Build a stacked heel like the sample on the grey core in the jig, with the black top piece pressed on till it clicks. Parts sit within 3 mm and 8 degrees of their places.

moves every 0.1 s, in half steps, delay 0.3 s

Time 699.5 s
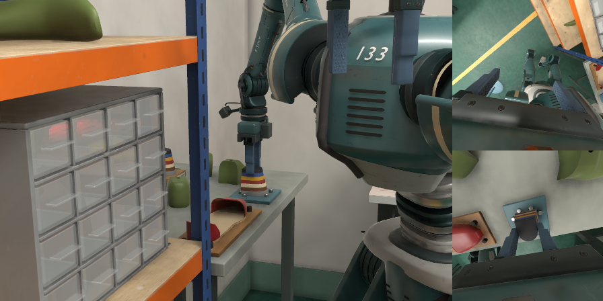C514 R517604624500600500535500594040e536482594 L539524418501600501463500593110e569502358

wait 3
R500510500
R499502498
R499496498
R499492498
R500492500
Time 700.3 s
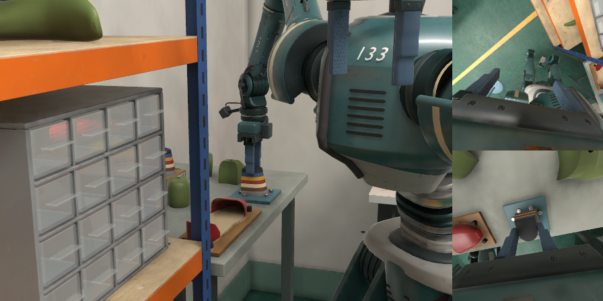C514 R517604624500600500535500594040e536483594 L539524418501600501463500593110e569502358

hold
hold
hold
hold
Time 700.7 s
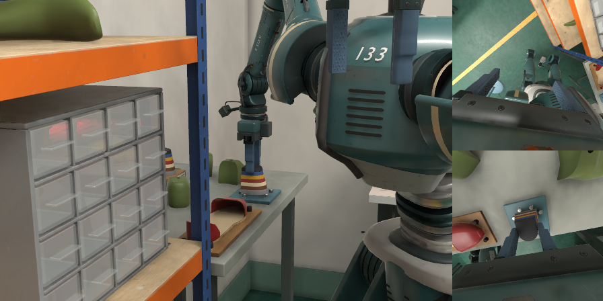C514 R517603623500600500535500594040e537482594 L539524419501600501463500593110e569502358

R500502500
R500504500
R500506500
R500504500
R500502500
hold
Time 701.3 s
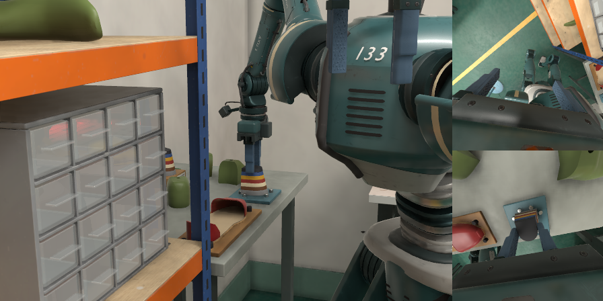C514 R517603623500600500535500594040e537482594 L539524419501600501463500593110e569502358

hold
R500502500500500500527
hold
hold
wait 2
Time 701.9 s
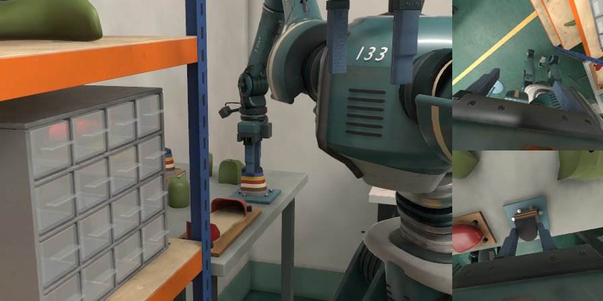C514 R517604624500600500535500594045e536482594 L539524419501600501463500593110e569502358

hold
R500486500
R500462500
R500454500
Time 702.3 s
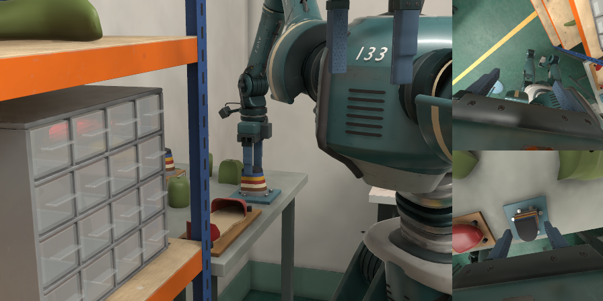C514 R517604624500600500535500594067e536482594 L539524419501600501463500593110e569502358

R500462500
R500470500
R500472500
R500472500
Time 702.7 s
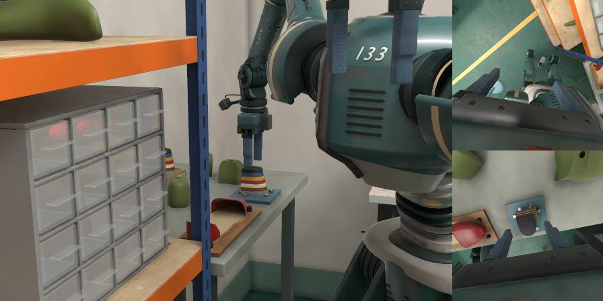C514 R517597623500600500535500594067e538478591 L539524419501600501463500593110e569502358

R500474500
R503474495497500499500e463478472
R501474497e406472457
R500472500e374480449
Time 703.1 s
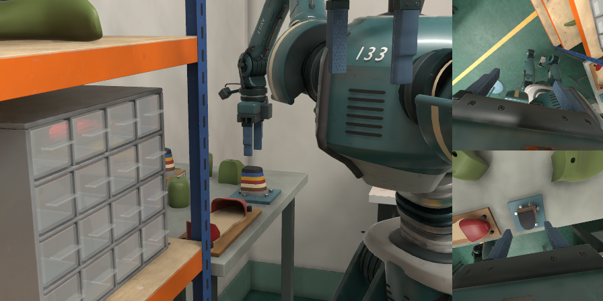C514 R517591623500600500535500594067e541475587 L539524419501600501463500593110e569502358

R498472501e367496447
R498472501501502502500e372514449
R497476503501500504500e402522463
R497488503e452516482
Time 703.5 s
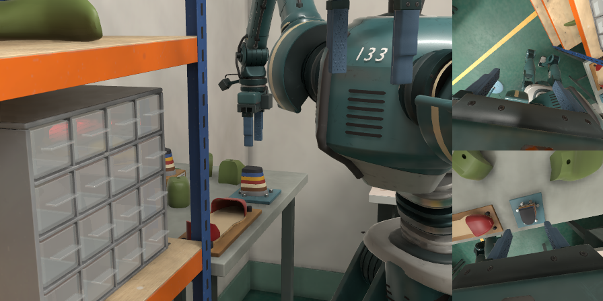C514 R517585623501600499535500594067e524470579 L539524419501600501463500593110e569502358

Re489506497
hold
hold
hold
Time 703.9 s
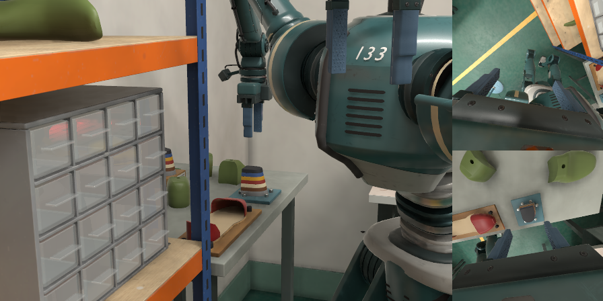C514 R517580623500600500535500594067e504473571 L539524419501600501463500593110e569502358

hold
hold
hold
hold
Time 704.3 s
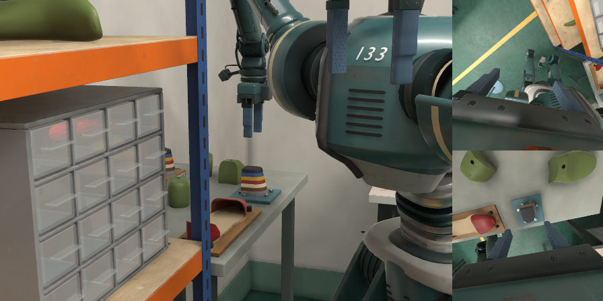C514 R517580623500600500535500593067e504473571 L539524419501600501463500593110e569502358

hold
hold
hold
hold
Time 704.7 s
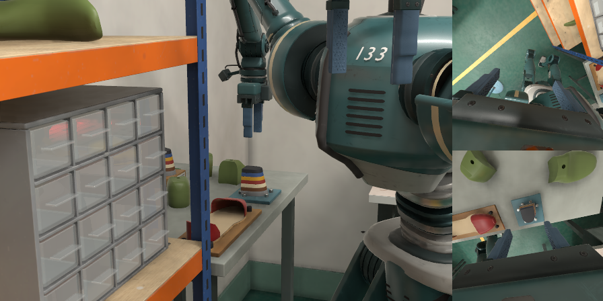C514 R517580623500600500535500593067e504473571 L539524419501600501463500593110e569502358

done
